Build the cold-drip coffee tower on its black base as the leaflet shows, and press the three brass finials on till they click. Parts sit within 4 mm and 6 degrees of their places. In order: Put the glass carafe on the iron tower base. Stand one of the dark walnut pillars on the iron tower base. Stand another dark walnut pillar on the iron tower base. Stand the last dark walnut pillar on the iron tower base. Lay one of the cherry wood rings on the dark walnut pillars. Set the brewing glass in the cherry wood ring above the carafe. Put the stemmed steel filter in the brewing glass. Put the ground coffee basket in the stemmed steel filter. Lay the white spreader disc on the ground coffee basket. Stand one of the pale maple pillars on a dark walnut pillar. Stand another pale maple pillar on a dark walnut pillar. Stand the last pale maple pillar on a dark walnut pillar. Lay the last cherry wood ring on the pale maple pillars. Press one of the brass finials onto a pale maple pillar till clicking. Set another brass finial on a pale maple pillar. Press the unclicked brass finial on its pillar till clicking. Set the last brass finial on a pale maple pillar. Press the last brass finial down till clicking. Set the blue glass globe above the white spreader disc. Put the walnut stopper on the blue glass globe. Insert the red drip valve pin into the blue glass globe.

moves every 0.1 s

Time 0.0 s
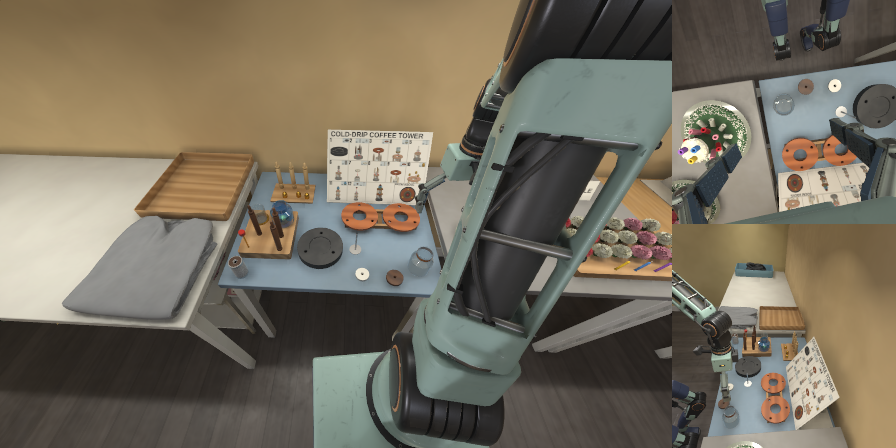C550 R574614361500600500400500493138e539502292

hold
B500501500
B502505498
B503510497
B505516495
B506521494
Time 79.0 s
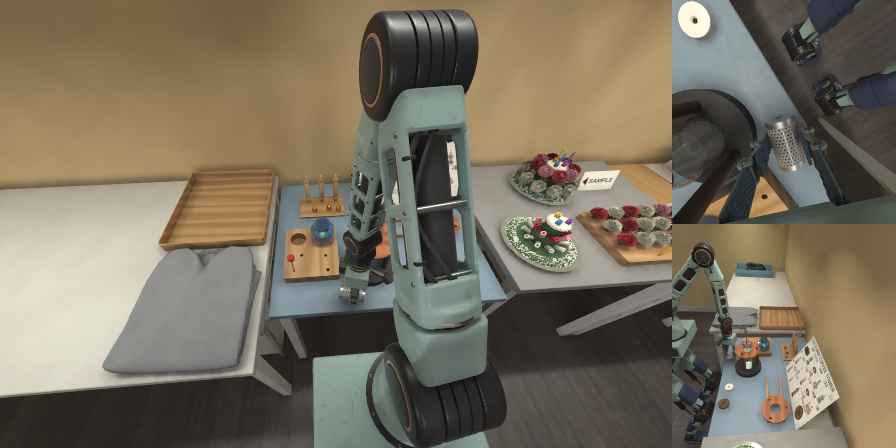C550 R515675329501600500481500402043e519518317

R495500502500483500500
R495500502500483500500
R495501502500483500500
R495502502500483500500
R496503502500484500500
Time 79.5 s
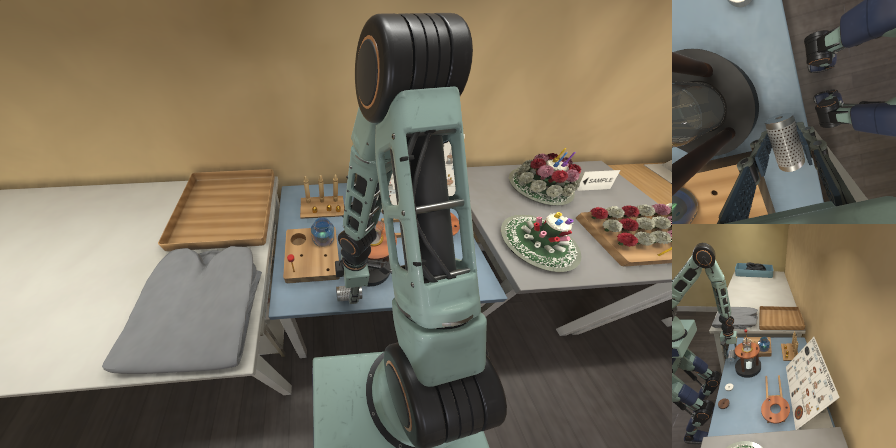C550 R512676330501600500513500401043e518519317

R497504501500487500500
R497505501501490500500
R498503501501495500500
hold
R500500500
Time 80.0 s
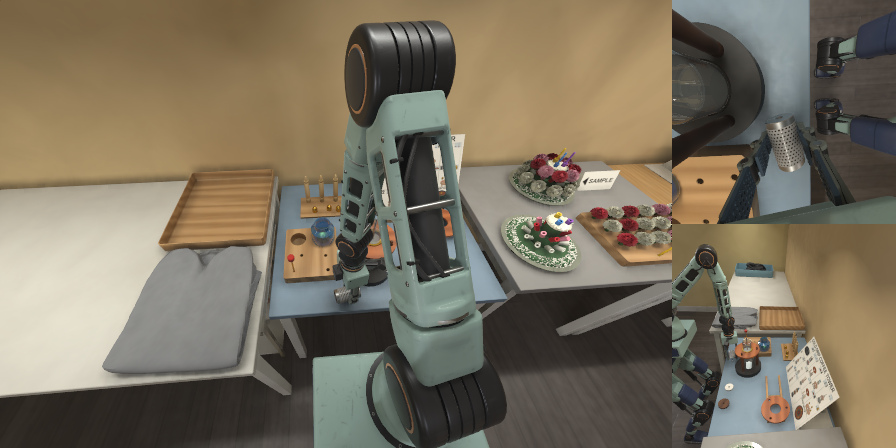C550 R511677331501600501528501404043e515520318

hold
hold
R501502500499500501500
R501504500
R500505500
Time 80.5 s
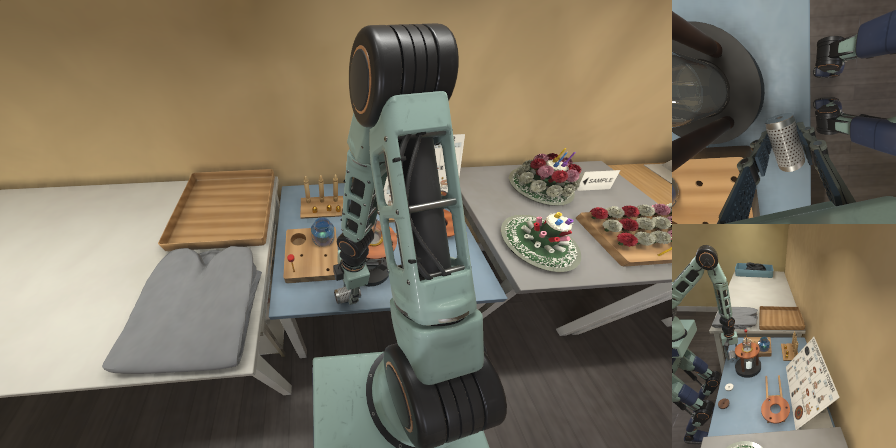C550 R511678331500600500528500404043e517521320

R499504500
R500500500
hold
hold
hold
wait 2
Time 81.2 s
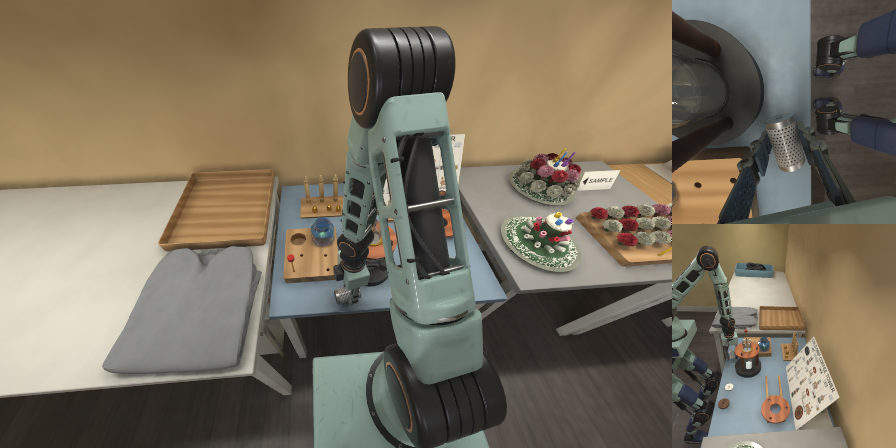C550 R512679331500600500528500404043e516522320

R500500500500500500519
hold
hold
hold
R499500500
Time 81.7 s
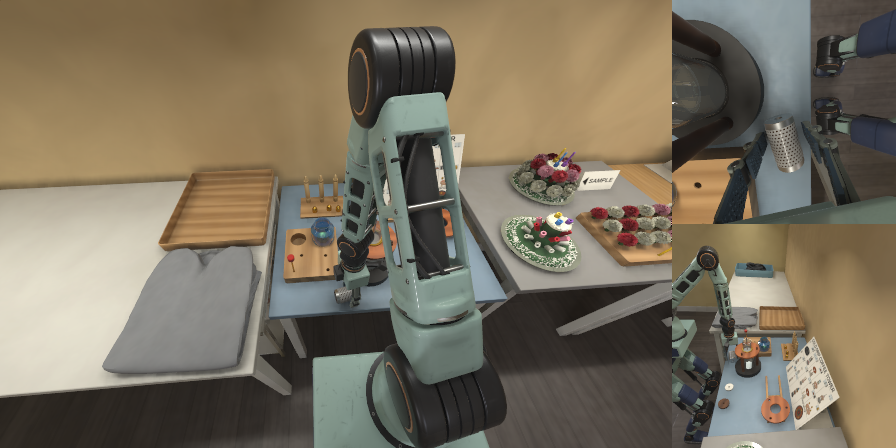C550 R512679331500600500528500404062e516522320

R497500499501499496500
R495500498502499491500
R491499497504500487500
R490499497505500485500
R489499497505500483500
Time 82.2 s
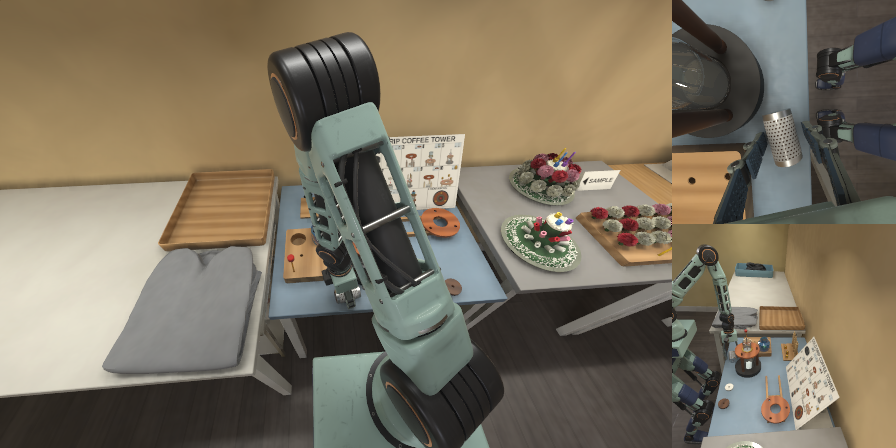C550 R508679329516599505529500404062e493523311

R489500497506500481500
R489500497506500481500
R488500496506500481500
R489500496506500482500e462524472
R489500496506500482500e467526476
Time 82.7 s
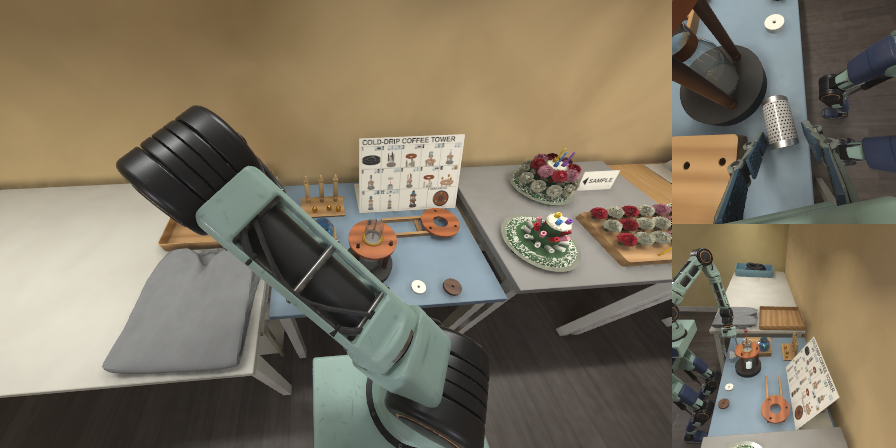C550 R502679328548586514528500404062e466534293

R489501497505500481500e469530478
R489501497505500482500e472533480
R491501497505499485500e478529484
R493501497504499488500e484524489
R496501498502500493500e491516494
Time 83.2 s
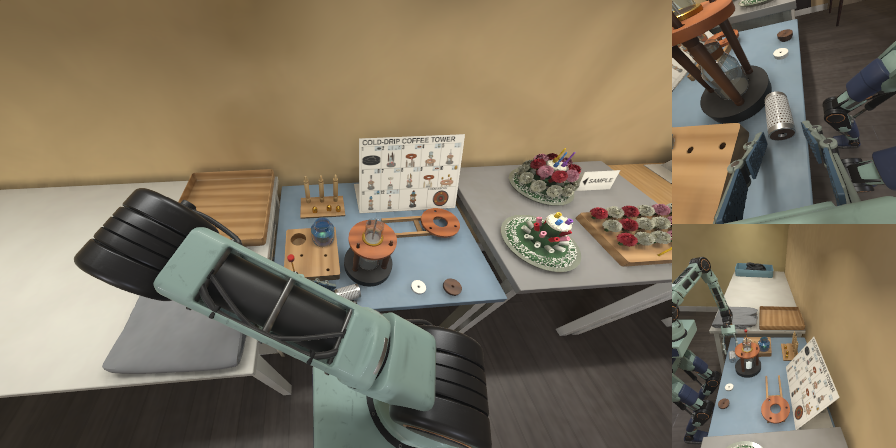C550 R497679326571567522529500404062e453549283

hold
R500500500500500499500
hold
hold
hold
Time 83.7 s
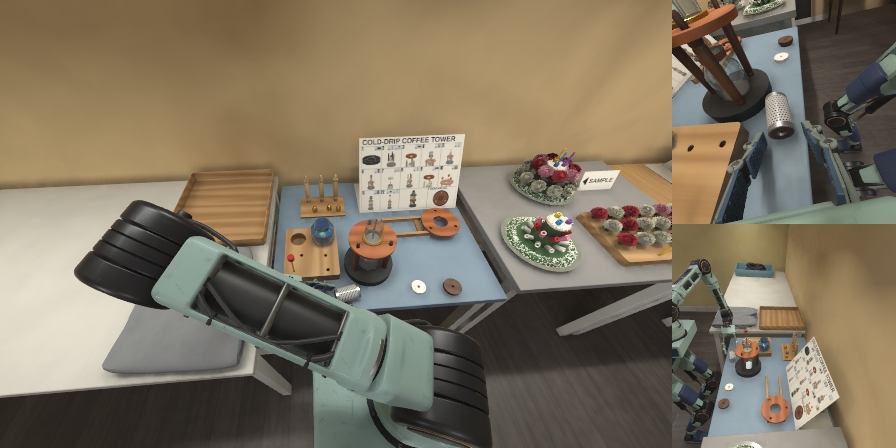C550 R496679326574564522528500404062e452551283

R500500502
R500501503
hold
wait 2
R500500500500500500474
hold
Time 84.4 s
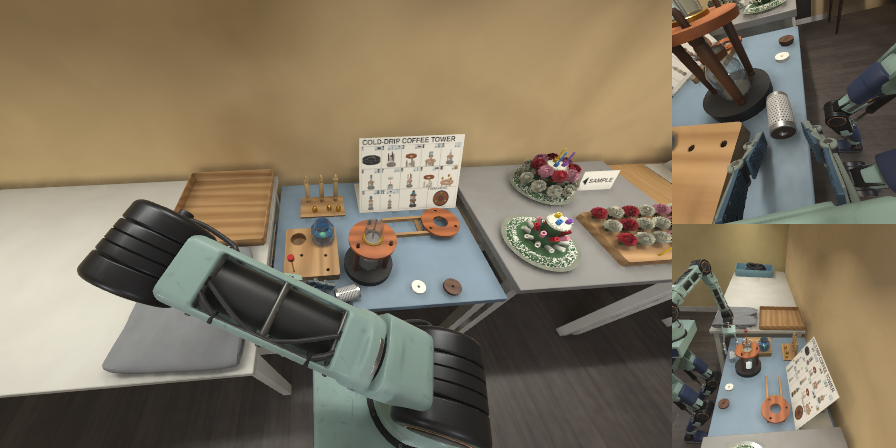C550 R497679327573564522528500404062e452551283

hold
hold
hold
hold
Re504497508
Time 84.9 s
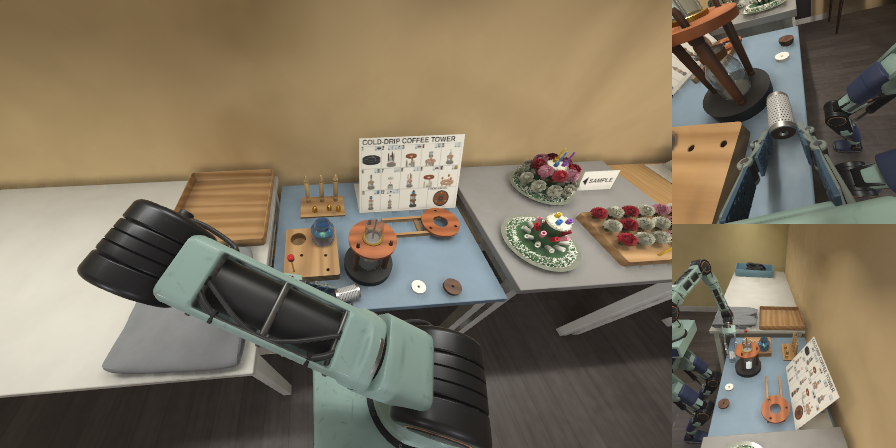C550 R497679327573564522528500404043e452551283

Re510494521
Re515493531
Re518493534
Re519495534
Re520498534
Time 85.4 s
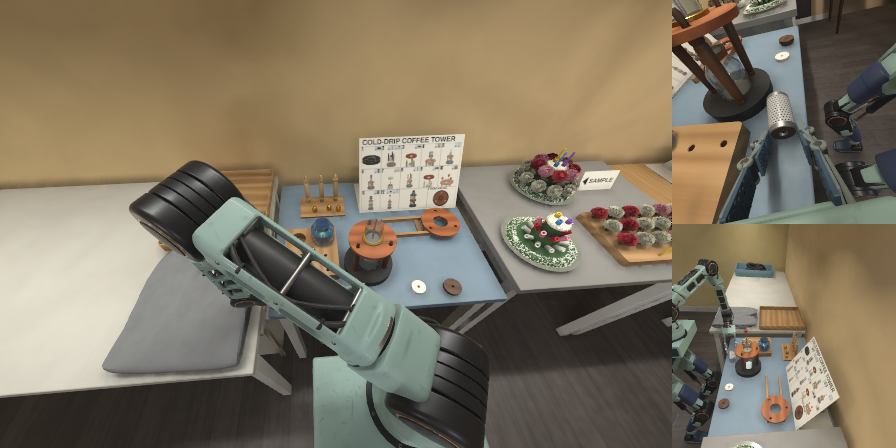C550 R497679327573564522529500404043e459549298

Re522500535
Re523503535
Re525505535
R500500500e526508534
Re527511534
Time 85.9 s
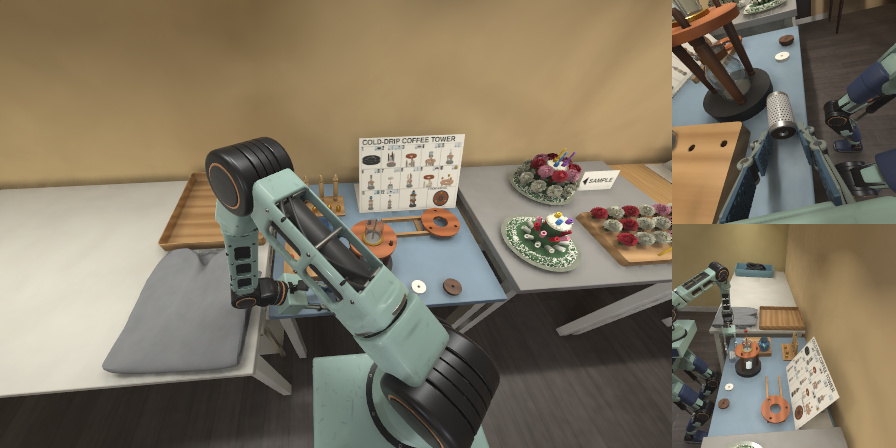C550 R497679327573564522528500404043e472551316

Re529514534
Re529518532
R500500500500500500500e530520530
R500499501e531522528
R501492501e523509517
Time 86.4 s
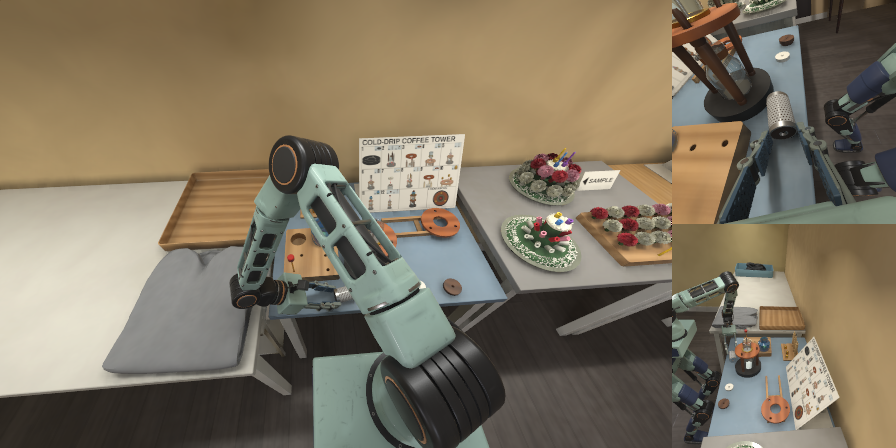C550 R496679327573565522529500404043e488560333

R501483500500500500500e513491504
R500469499500500501500e513473497
R500458499499501503500
R500453500497503508500
R500455500496505513500
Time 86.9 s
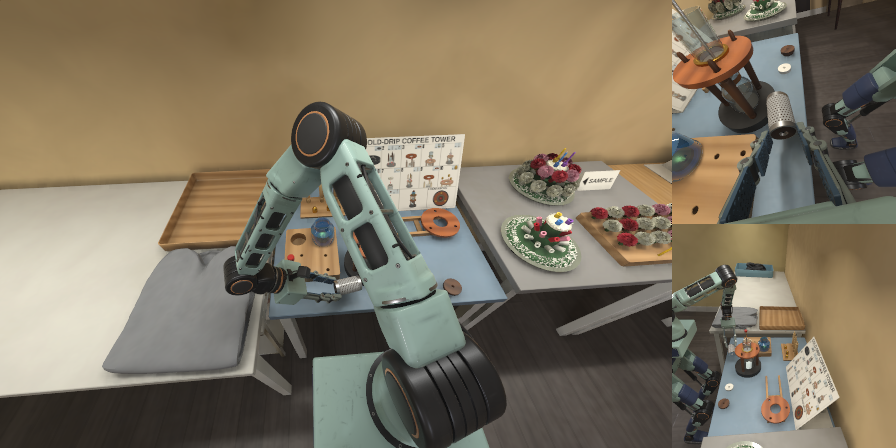C550 R496662327569570520527500404043e500544332

R500458500496505516500e554448484
R499463499496505516500
R499464500496505517500
R499465500496505517500e553462468
R500465500497505517500e555471468
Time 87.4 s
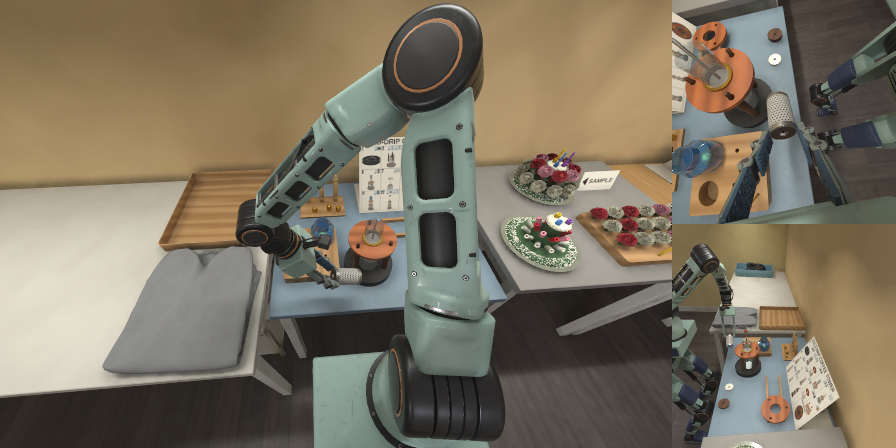C550 R496641327544589509518501402043e530519319

R500465501497505517500e553475464
R503467504497505516500e550478459
R506469506497505516500e548485460
R510471510498505516500e551494465
R514473513498505516500e551501468
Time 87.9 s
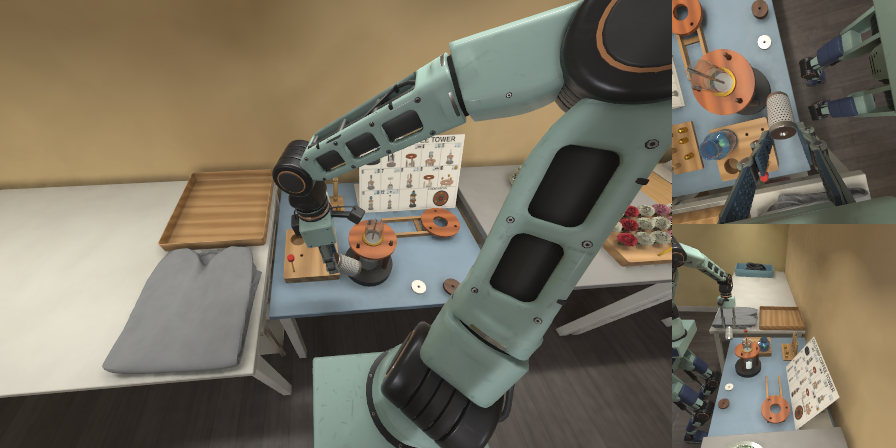C550 R498623329514599502509501400043e558509298

R516475515498505517500e552509470
R518475518499506518500
R520477519500506517500
R521478520500505517500
R522479521500505517500
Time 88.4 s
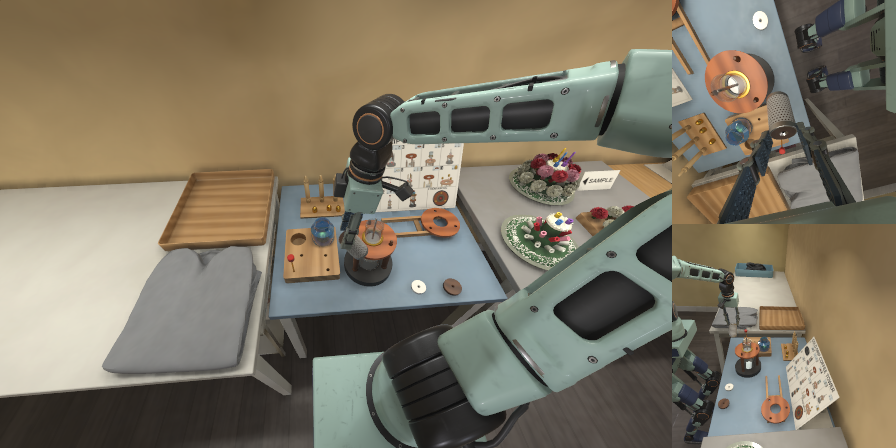C550 R507611337485599501500501400043e587519284

R523481520500505517500
R522483520501505517500
R522482521501505517500
R523481522501505517500
R524481523502505517500
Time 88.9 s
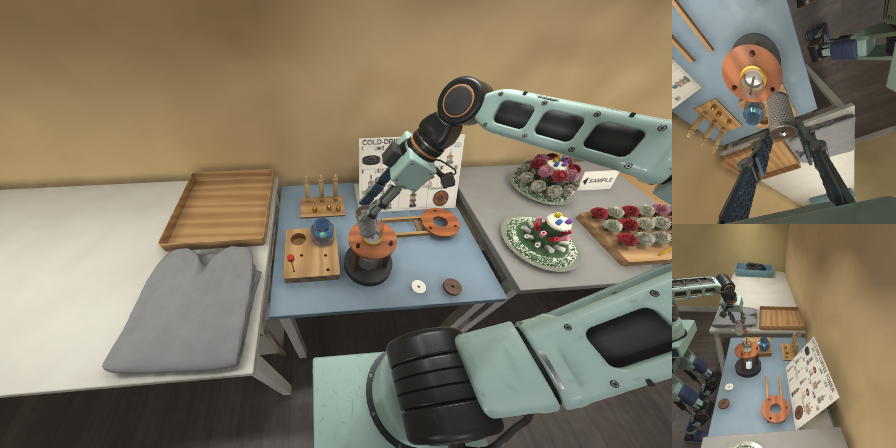C550 R519601348454589504491500400043e606538275

R525485523502504515500
R525490523502503511500
R519499519501502507500
R510510510
R503513503
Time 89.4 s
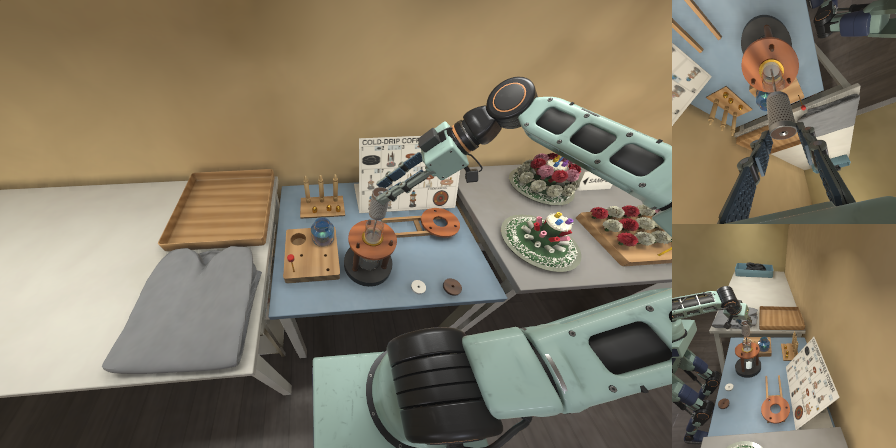C550 R531597360436576510485500401043e613551274

hold
R501501500
hold
R500500500
R499501500
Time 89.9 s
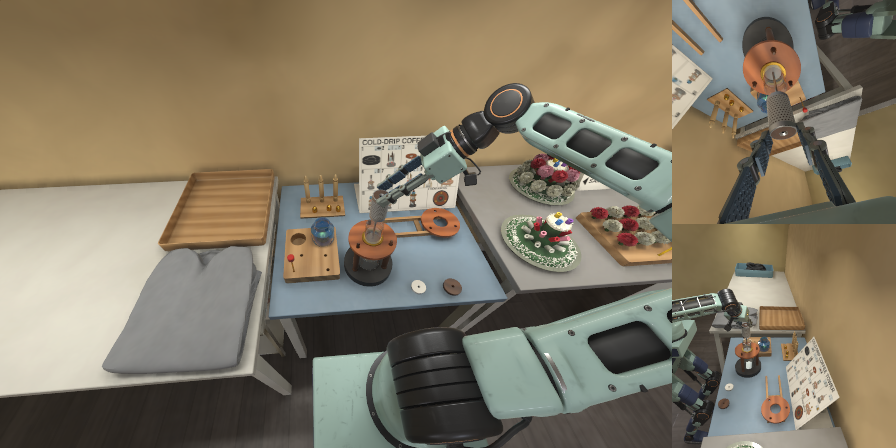C550 R531599360437577510485501401043e614551274

R499503500
R499505501
R499505501
R500504500
R500504499
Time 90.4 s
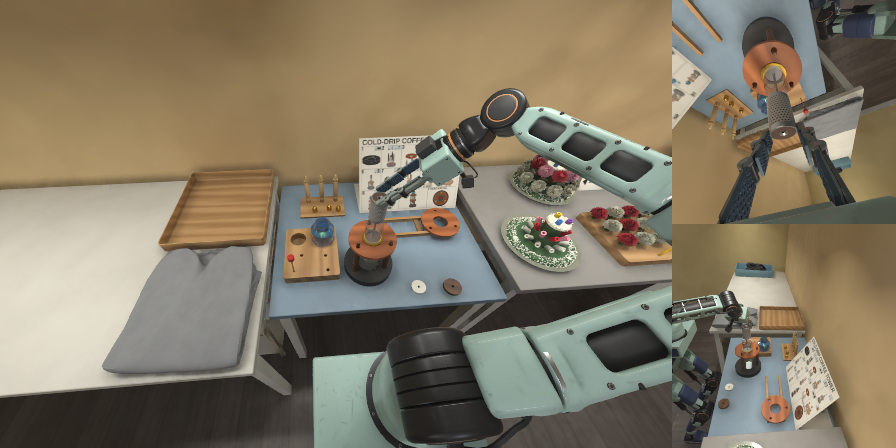C550 R531601360437577510485501401043e614552274

R500505499
R500505500
R500503500
R500501500
hold
